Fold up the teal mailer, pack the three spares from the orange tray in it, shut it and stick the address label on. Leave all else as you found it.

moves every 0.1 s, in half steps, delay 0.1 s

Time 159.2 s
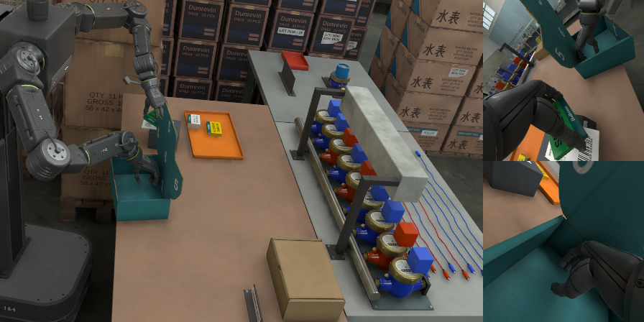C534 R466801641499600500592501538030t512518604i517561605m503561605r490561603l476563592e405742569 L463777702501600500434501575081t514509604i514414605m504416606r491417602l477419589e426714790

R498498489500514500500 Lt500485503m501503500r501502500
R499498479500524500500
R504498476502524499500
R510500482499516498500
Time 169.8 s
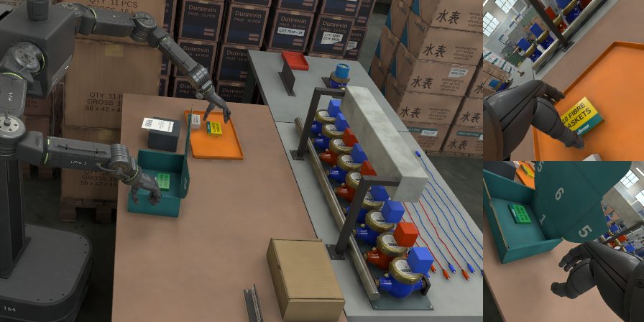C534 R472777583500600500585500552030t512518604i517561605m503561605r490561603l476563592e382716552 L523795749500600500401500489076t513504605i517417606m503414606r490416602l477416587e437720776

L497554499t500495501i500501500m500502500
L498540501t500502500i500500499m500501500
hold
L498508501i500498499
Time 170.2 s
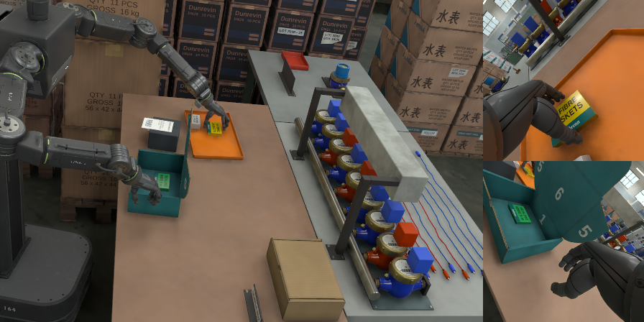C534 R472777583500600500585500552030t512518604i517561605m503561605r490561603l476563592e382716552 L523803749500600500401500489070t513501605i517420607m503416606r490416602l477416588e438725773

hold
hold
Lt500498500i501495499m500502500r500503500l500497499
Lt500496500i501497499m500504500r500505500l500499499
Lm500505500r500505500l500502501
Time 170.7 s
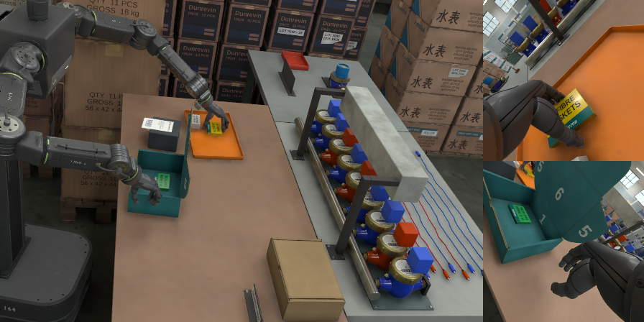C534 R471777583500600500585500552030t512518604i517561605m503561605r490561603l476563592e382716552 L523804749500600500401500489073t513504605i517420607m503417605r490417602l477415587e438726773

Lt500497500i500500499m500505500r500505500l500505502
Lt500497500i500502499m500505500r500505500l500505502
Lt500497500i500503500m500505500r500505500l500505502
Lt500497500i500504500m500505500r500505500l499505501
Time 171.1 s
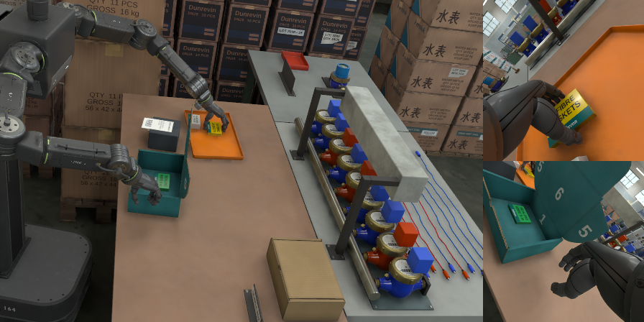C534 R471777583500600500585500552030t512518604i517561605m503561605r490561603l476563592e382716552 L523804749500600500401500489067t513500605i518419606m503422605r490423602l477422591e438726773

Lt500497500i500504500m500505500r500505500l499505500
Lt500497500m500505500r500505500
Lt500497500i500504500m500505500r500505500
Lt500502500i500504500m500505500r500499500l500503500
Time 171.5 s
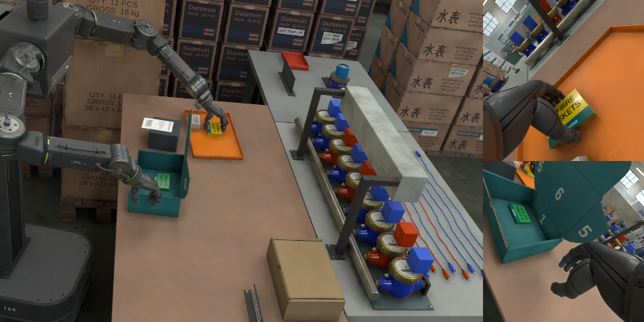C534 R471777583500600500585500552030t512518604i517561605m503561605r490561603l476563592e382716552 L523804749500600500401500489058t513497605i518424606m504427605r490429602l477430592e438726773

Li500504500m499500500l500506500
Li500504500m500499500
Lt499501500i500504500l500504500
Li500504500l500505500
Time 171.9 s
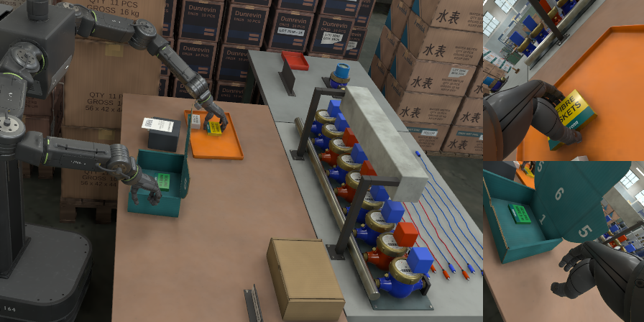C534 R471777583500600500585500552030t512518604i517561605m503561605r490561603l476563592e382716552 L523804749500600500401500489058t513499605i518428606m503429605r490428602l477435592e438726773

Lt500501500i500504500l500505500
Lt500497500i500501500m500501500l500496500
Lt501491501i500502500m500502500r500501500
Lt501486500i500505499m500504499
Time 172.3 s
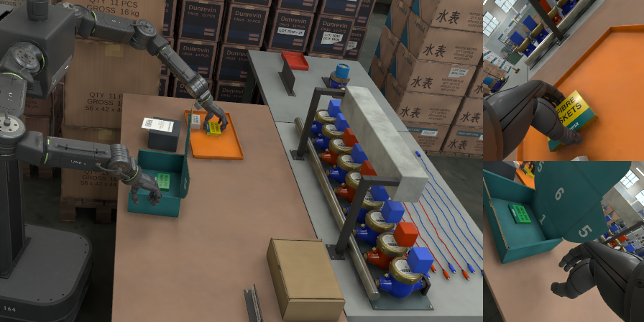C534 R471777583500600500585500552030t512518604i517561605m503561605r490561603l476563592e382716552 L523804749500600500401500489058t512500605i518431606m503429605r490428602l477438592e438726773

Lt500488500r500502500
Li499508500
Li499509500m500504500l500501500
Lr500502500
Li500508499
hold
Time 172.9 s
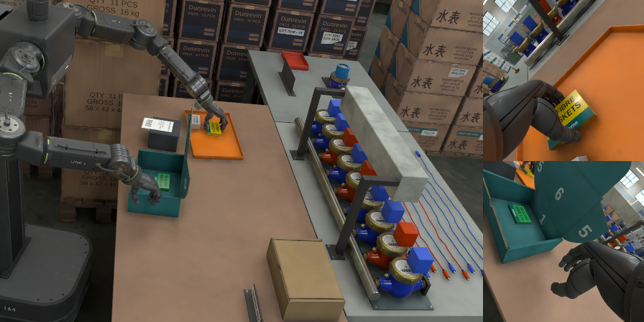C534 R471777583500600500585500552030t512518604i517561605m503561605r490561603l476563592e382716552 L523804749500600500401500489054t512497605i517431606m503431605r490430602l477434592e438726773

hold
L496494500
L496472500e504480507
L498442501
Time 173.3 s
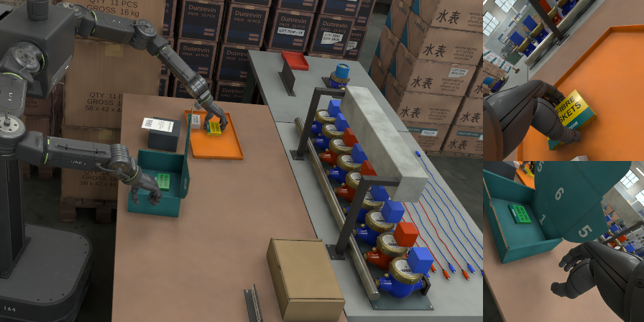C534 R472777583500600500585500552030t512518604i517561605m503561605r490561603l476563592e382716552 L523804749500600500401500489054t512497605i518431605m503431605r490431602l477434592e438726773

L498410501
L493388497
L478386483500506500500
L459396464500514500500
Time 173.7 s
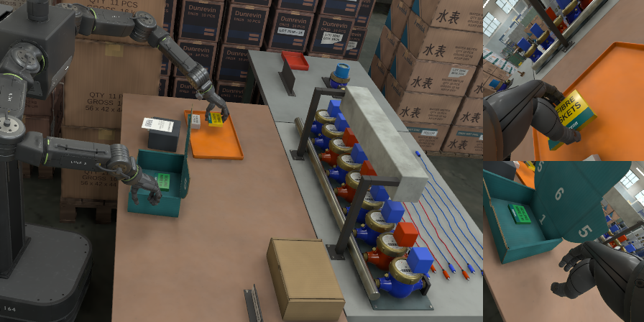C534 R472777583500600500585500552030t512518604i517561605m503561605r490561603l476563592e382716552 L523791749500600500401500489054t512497605i518431605m503431605r490431602l477434592e437719777

L431424434500524500500e474458537
L408450409498534501500
L388472388498542501500
L377484376499546503500
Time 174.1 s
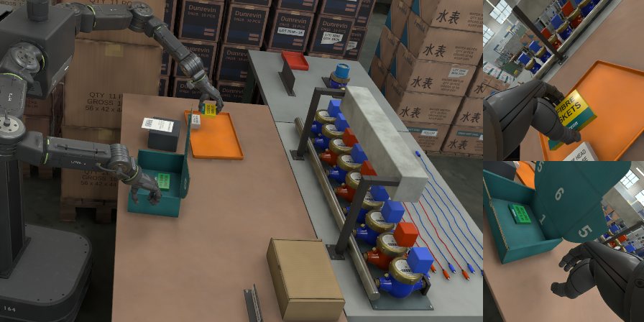C534 R471777583500600500585500552030t512518604i517561605m503561605r490561603l476563592e382716552 L513779739501600500400501502054t512497605i518431605m503431605r490431602l477434592e433712783

L372490372501548502500
L368492370500548500500e500498500
L370492369498548501500
L376494367498550501500
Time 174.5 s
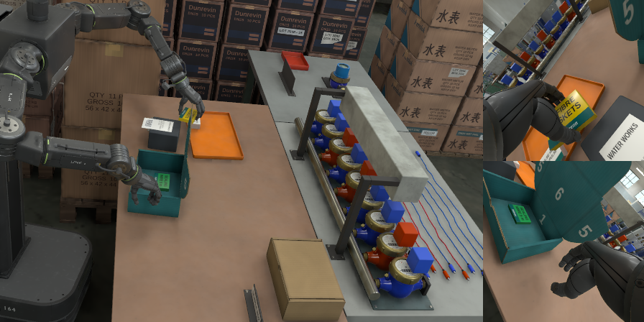C534 R471777583500600500585500552030t512518604i517561605m503561605r490561603l476563592e382716552 L494778719501600500404501526054t512497605i518431605m503431605r490431602l477434592e430712786

L395494360498554501500
L416498349499558503500e557504432
L447500338498562501500e572498406
L471502327498566501500
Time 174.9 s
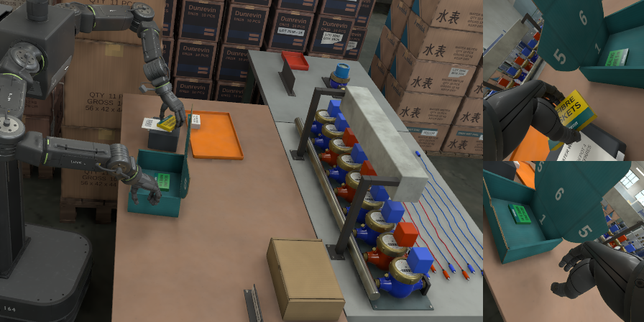C534 R471777583500600500585500552030t512518604i517561605m503561605r490561603l476563592e382716552 L478777698500600500415500552054t512497605i518431605m503431605r490431602l477434592e435712781

L490504323498568501500
L495504320498568501500t501488500
L498504318498568501500
L500502317497568499500e547496337
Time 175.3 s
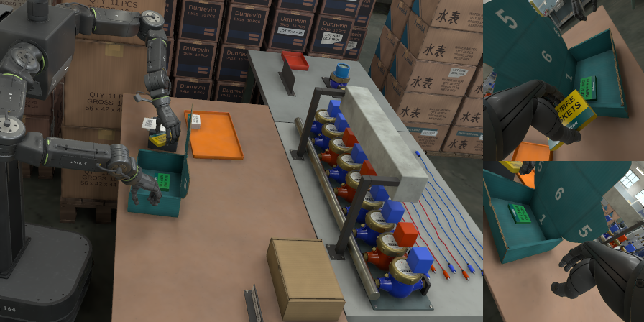C534 R472777583500600500585500552030t512518604i517561605m503561605r490561603l476563592e382716552 L476778670499600501439499579054t513497605i518431605m503431605r490431602l477434592e446712762

L500502317497570499500
L503500317496570498500
L501500316496570498500
L502500325496566498500e476570317
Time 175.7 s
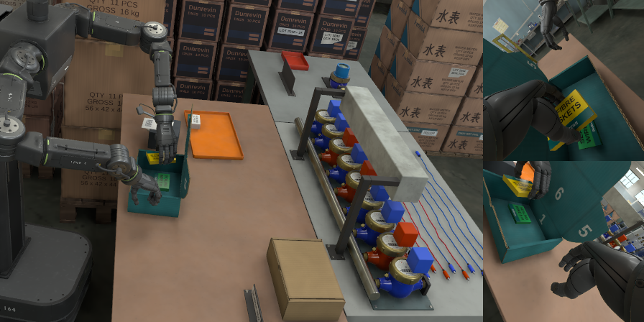C534 R471777583500600500585500552030t512518604i517561605m503561605r490561603l476563592e382716552 L477779642499600501472498596053t513497605i518431605m503431605r490431602l477434592e453712737

L497500370494548499500e472564360
L494500426
L494500471
hold
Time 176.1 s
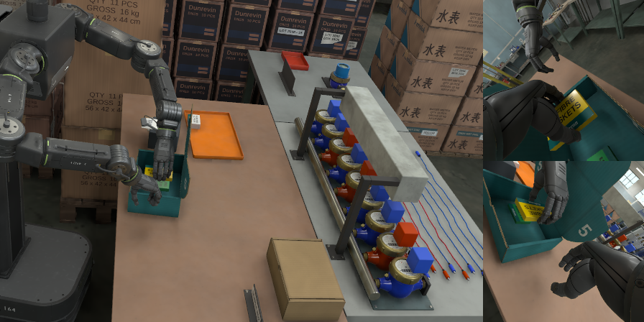C534 R472777582500600500585500552030t512518604i517561605m503561605r490561603l476563592e382716552 L477779623499600500496500600053t513497605i518431605m503431605r490431602l477434592e450721714

hold
hold
L498530497e489532486
L500560496e479554478
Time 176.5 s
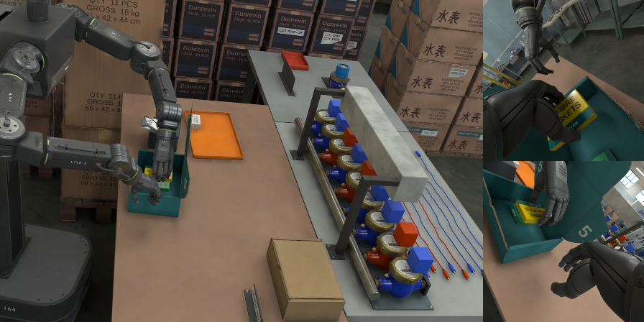C534 R472777583500600500585500552030t512518604i517561605m503561605r490561603l476563592e382716552 L477779622500600499497501600053t513497605i518431605m503431605r490431602l477434592e449722713

L498586497
L499592498
L496588500
L497580502
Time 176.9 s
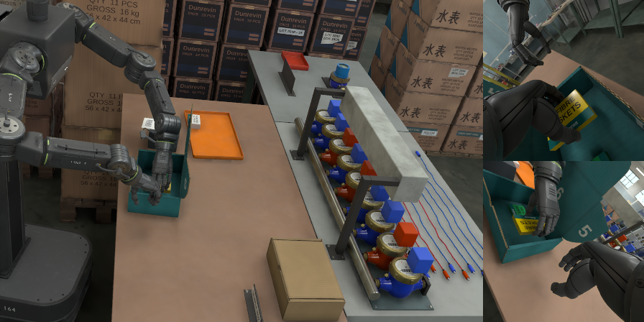C534 R472777583500600500585500552030t512518604i517561605m503561605r490561603l476563592e382716552 L477791621499600499497501600053t513497605i518431605m503431605r490431602l477434592e446730710

L497568502
L497556502
L497536502
L498520504
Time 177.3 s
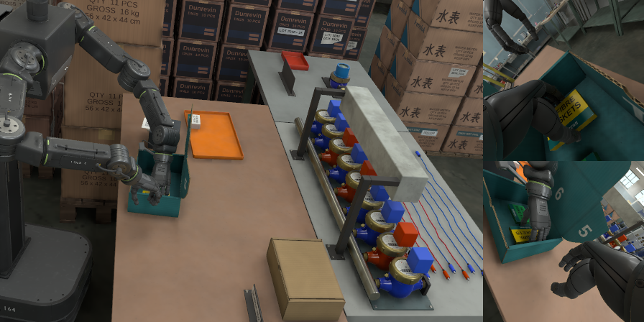C534 R471777583500600500585500552030t512518604i517561605m503561605r490561603l476563592e382716552 L477802621499600499497501600053t513497605i518431605m503431605r490431602l477434592e442737706

hold
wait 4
L497496502
Lt499489500
L498494504
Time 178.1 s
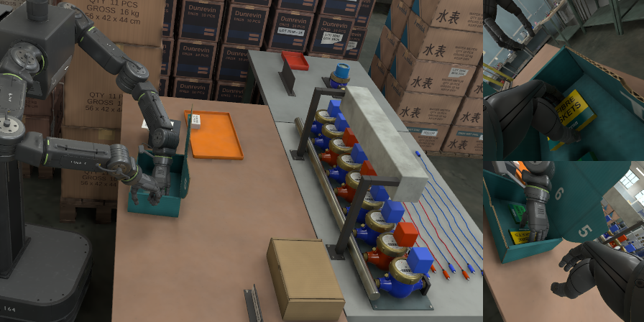C534 R471777583500600500585500552030t512518604i517561605m503561605r490561603l476563592e382716552 L477804621500600499497501600053t513497605i518431605m503431605r490431602l477434592e441738705

hold
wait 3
R498498501 L497498502t500494500i500503500m500501500
R497498499 Lt501500500i500501500m500501500r500501500
Lt500501500i500499500m500499500r500499500l500499500
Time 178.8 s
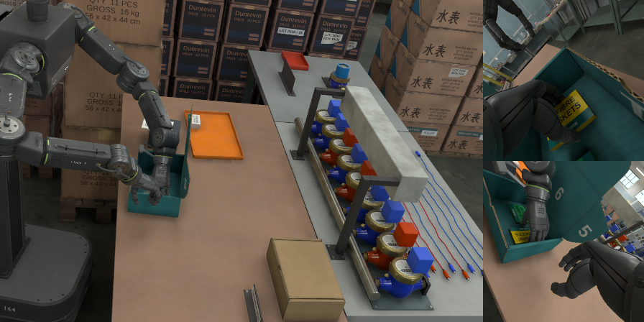C534 R472777583500600500585500552030t512518604i517561605m503561605r490561603l476563592e382716552 L477804621500600499497501600054t512497605i518431605m503431605r490431602l477434592e441738705

L497494502t500501500i500498500m500498500r500498500l500498500
L497478502t500501500i500497500m500497500r500497500l500497500
L498456504t500502500i500497500m500497500r500496500l500496500
L498428504t500506500i500491500m500491500r500490500l500490499e527458521
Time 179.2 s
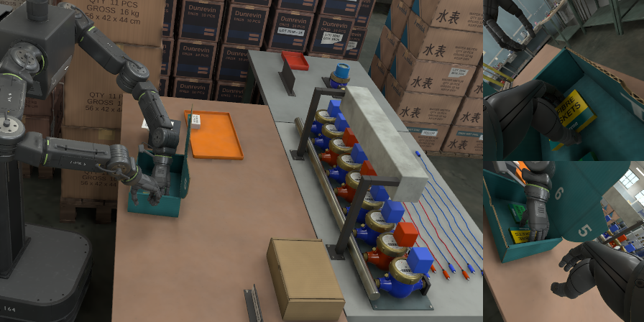C534 R471777582500600500585500552030t512518604i517561605m503561605r490561603l476563592e382716552 L477803621500600499497501600058t512500604i518429605m503429605r490429602l477432592e441738705

L497404507t500504500l500488497
L498392520t500501500i500494500m500494500
L497394542t500498500
L494414579l499497499
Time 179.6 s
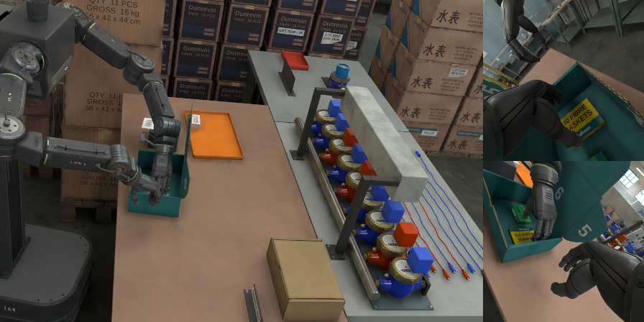C534 R471777582500600500585500552030t512518604i517561605m503561605r490561603l476563592e382716552 L477791622500600499497501600071t512504605i518420605m503420605r490420602l478421590e446730710

L495438614
L494462647501498502500e517474649
L494478666e503480661
L493488676501498502500e487486666
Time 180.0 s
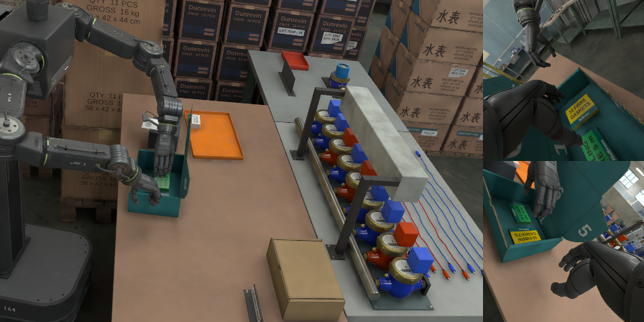C534 R471777582500600500585500552030t512518604i517561605m503561605r490561603l476563592e382716552 L477779636501600499496501600070t512502605i518419605m503420605r490419602l477419589e451724728

L494492680e473488662
L492494681501498502500
L493494683
L493494683501498502500
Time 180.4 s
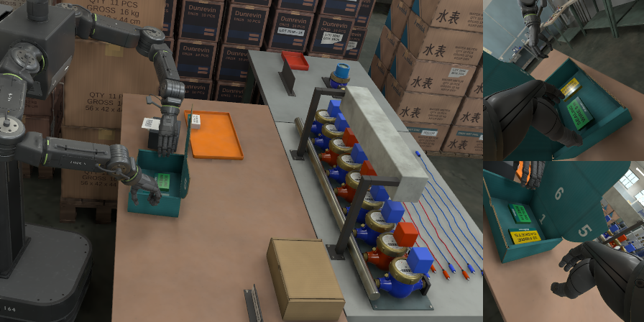C534 R471777582500600500585500552030t512518604i517561605m503561605r490561603l476563592e382716551 L477778663501600499495501600070t512502605i518419605m503420605r490419602l477418589e448722754

L495494682501498502500e428490631
L504498681e424488617
L515502676501498502500e425488600
L532508673
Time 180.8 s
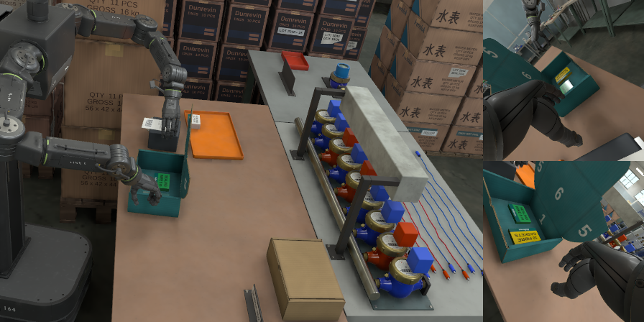C534 R471777582500600500585500552030t512518604i517561605m503561605r490561603l476563592e382716551 L477777690500600499494501600070t512502605i518419605m503420605r490419602l477418589e438720775

L547512671
L559516668500498500500
L565518667
L570518666e486504511
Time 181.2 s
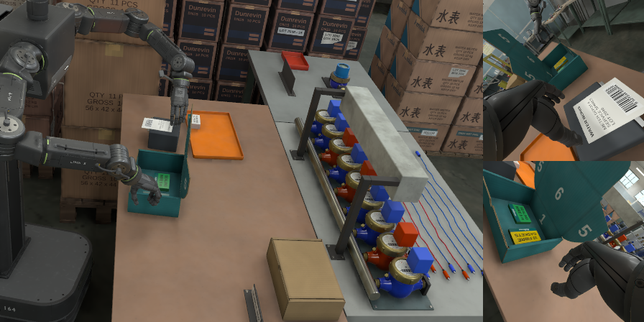C534 R471777582500600500585500552030t512518604i517561605m503561605r490561603l476563592e382716552 L483778716500600499493501600070t512502605i518419605m503420605r490419602l477418589e428720786

L570518666502498499500e503502498
L569518664
L565518655502498499500
L547512614
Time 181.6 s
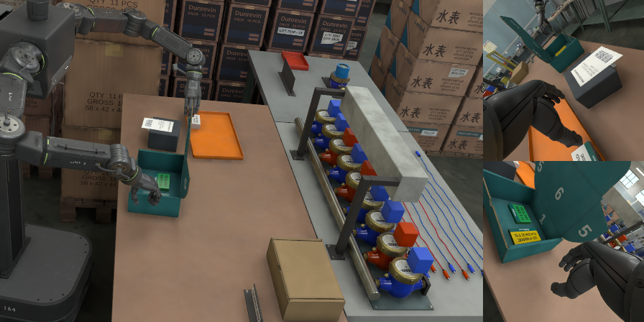C534 R471777583500600500585500552030t512518604i517561605m503561605r490561603l476563592e382716552 L494781742500600499492501600070t512502605i518419605m503420605r490419602l477418589e427721787

L525508567
hold
hold
hold
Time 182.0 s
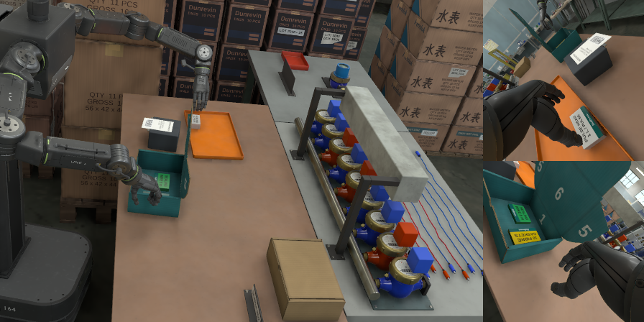C534 R472777583500600500585500552030t512518604i517561605m503561605r490561603l476563592e382716552 L500783756500600499492501600070t512502605i518419605m503420605r490419602l477418589e429722784

hold
L499514503500498500500t500503500i500497500m500496500r500497500l500498499
L499528503t501508499i500492499m500491500r500493500l500494497
L498540504500498500500t501510497i500490497m500489498r500490499
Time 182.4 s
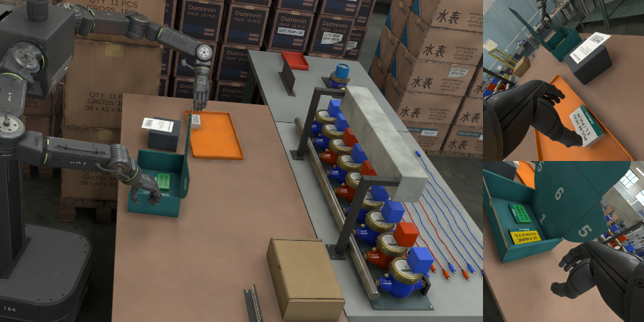C534 R471777583500600500585500552030t512518604i517561605m503561605r490561603l476563592e382716552 L500783756500600499492501600072t512503605i518418605m503419605r490418602l477418589e430722784

L498544504500498500500r500492498
L498548504m500496499l500497498
L498550504m500499500l500497498
L498554504r500499500
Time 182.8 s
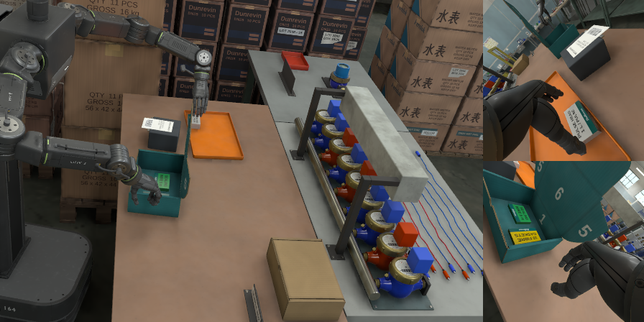C534 R471777583500600500585500552030t512518604i517561605m503561605r490561603l476563592e382716552 L500790757500600499491501600081t513512602i518411604m503408604r490408601l477412586e430726782

L497556502
L498558501502498499500
L497558499
L498542501
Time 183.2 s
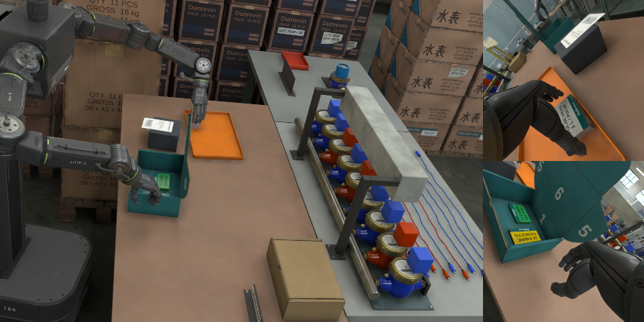C534 R471777583500600500585500552030t512518604i517561605m503561605r490561603l476563592e382716552 L500799757500600499490501600081t513513602i518412604m503408604r490407601l477411585e432730779

L497524499l499498499
L497510502i500497498
hold
Li500497498
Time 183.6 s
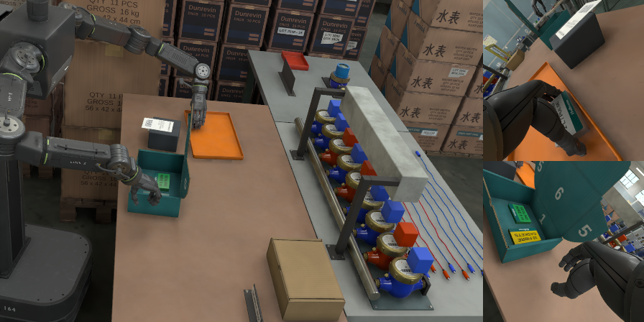C534 R471777582500600500585500552030t512518604i517561605m503561605r490561603l476563592e382716552 L501804757500600500489500599081t513513602i518411604m503408604r490407601l476410584e433733776

hold
Li500497499
hold
L497498499
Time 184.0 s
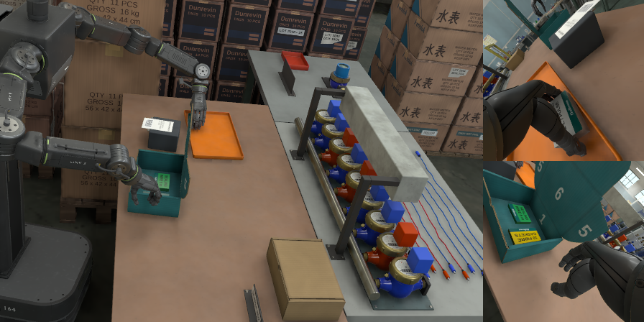C534 R471777583500600500585500552030t512518604i517561605m503561605r490561603l476563592e382716552 L500804758500600500489500599081t513513602i518410604m503408604r490407601l476409584e433733776

L498498497
hold
hold
hold
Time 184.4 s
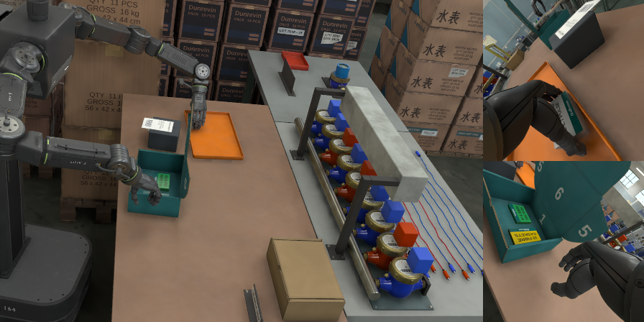C534 R471777583500600500585500552030t512518604i517561605m503561605r490561603l476563592e382716552 L500804757500600500490500599081t513513602i518408603m503408604r490407601l476409584e433733776

hold
Lt500497502i500507502m500505501r500505501l500506504
hold
Lt500496502m500504501
Lt500501500i500503501m500505501r500505501l501504502
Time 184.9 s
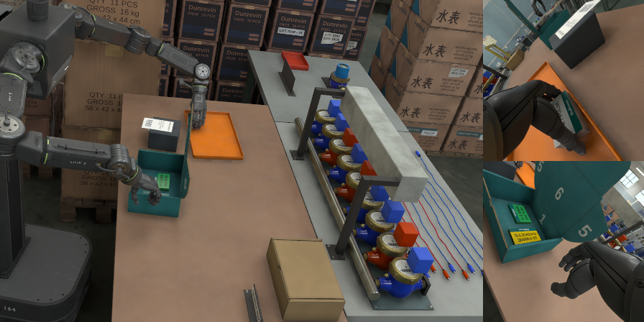C534 R471777583500600500585500552030t512518604i517561605m503561605r490561603l476563592e382716552 L501804757500600500490500599081t513511603i518415605m503412605r490412602l476414587e433733776

Lt500501499i500506500m500506500r500506500l501504502
Li500504500r500506500
Li500499500m500505500r500505500l500503501
Lm500505500r500506500l500504502
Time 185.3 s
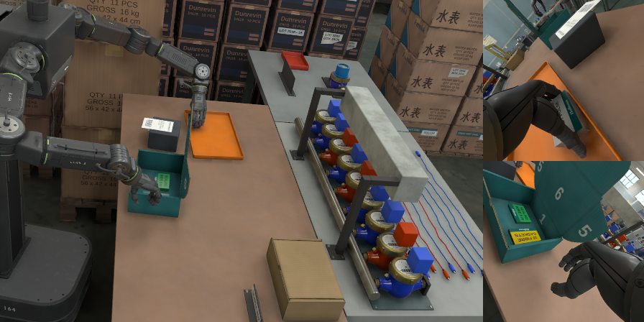C534 R471777582500600500585500552030t512518604i517561605m503561605r490561603l476563592e382716552 L501804757500600500489500599081t513514601i518418605m503418605r490418602l477419589e433733776

Lt500498501m500501500r500501500l500502501
Lt499490504i500504500r500501500l500502501
Lt499485505i500507501m500501501r500502500
Lt499484504i500508501m500504500
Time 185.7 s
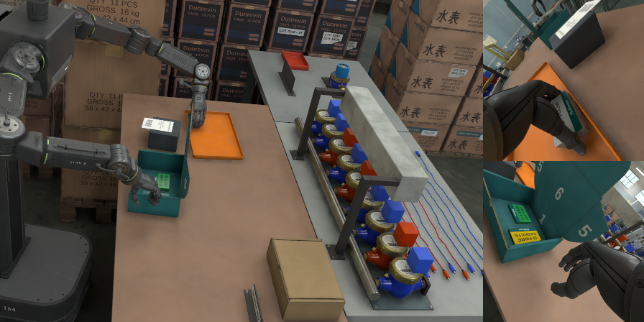C534 R471777583500600500585500552030t512518604i517561605m503561605r490561603l476563592e382716552 L501804757500600500489500599080t513511603i518418606m503419605r490419602l477422591e433733776

Lt500487503m500506500r500504501
Lt500489503r500505501
hold
Lt499490502
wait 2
L497486502
L497460502e497476518
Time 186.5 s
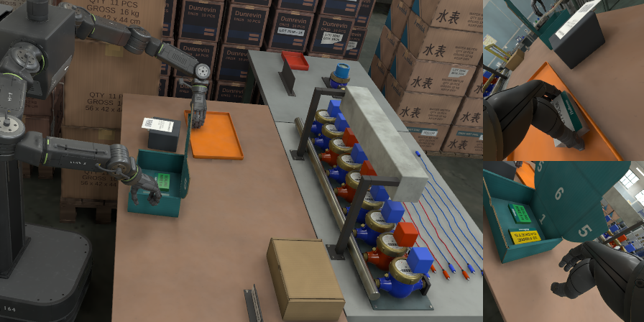C534 R471777582500600500585500552030t512518604i517561605m503561605r490561603l476563592e382716552 L501804757500600500490500599075t513507604i518420606m503420605r489420602l477422591e433733776

L498426501e494458532
L497398499
L490386487
L482388467
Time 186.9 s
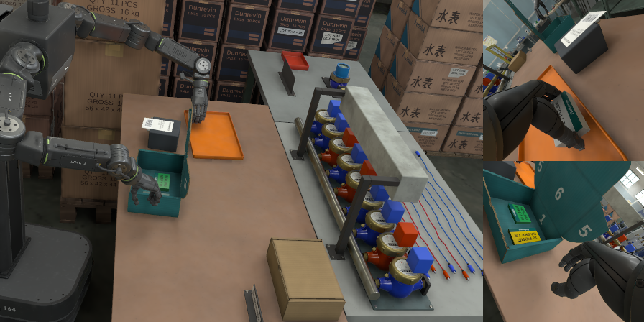C534 R471777583500600500585500552030t512518604i517561605m503561605r490561603l476563592e382716552 L501796757500600500489500599074t513507604i518420606m503420605r489420602l477422591e431728780

L467408436498502501500t498492502
L454434399
L441460370498504501500e485480518
L433476349e494486509
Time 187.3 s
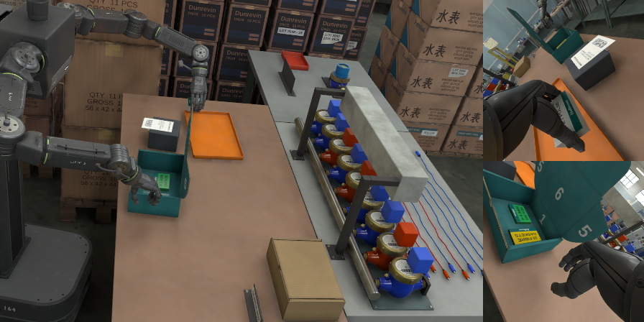C534 R471777583500600500585500552030t512518604i517561605m503561605r490561603l476563592e382716552 L497781749500600500490500599076t512509604i518420606m503420605r489420602l477422591e427721787

L427486340498504501500e505492497
L424490335e518498484
L425492333498504501500e530500472
L428492330497504499500e540502461
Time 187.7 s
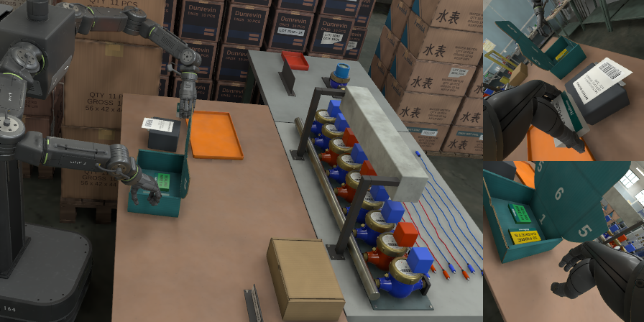C534 R471777583500600500585500552030t512518604i517561605m503561605r490561603l476563592e382716552 L487778726500600501492499600077t512509604i518420606m503420605r489420602l477422591e427719788

L433494330497504499500e554504443
L441498328e564506425
L449500327498504501500
L456502325498504501500
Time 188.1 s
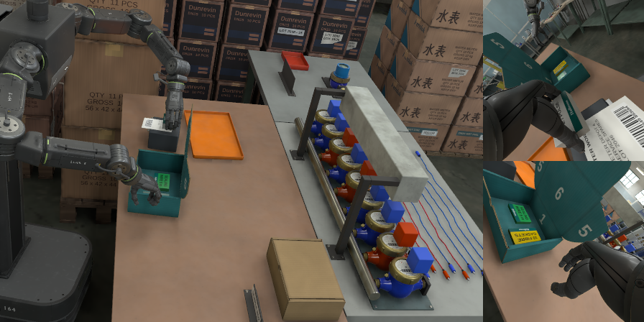C534 R471777583500600500585500552030t512518604i517561605m503561605r490561603l476563592e382716552 L477777700500600500493500600076t512509604i518420606m503420605r489420602l477422591e434719781

L459504323
L461504322499504498500e563514370
L461506322499504498500t500490502r501503500e557508357
L462506324499504498500
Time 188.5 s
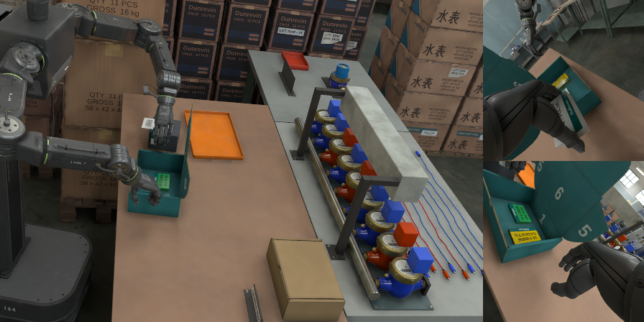C534 R471777582500600500585500552030t512518604i517561605m503561605r490561603l476563592e382716552 L471778672499600500495500600076t512509604i518420606m503420605r489420602l477422591e444721763

L468504353
L478502403
hold
hold
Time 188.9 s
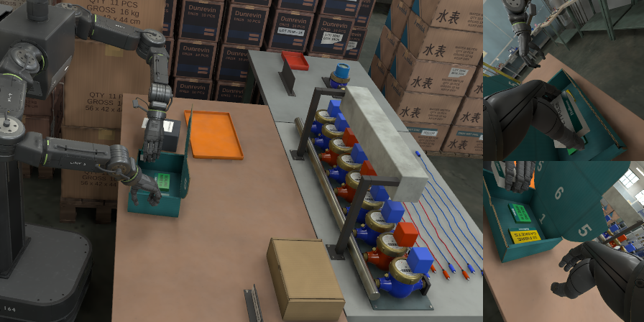C534 R471777582500600500585500552030t512518604i517561605m503561605r490561603l476563592e382716552 L466779648499600501497499600074t513507604i518421606m503421605r490420602l477422591e450722743

hold
hold
hold
hold
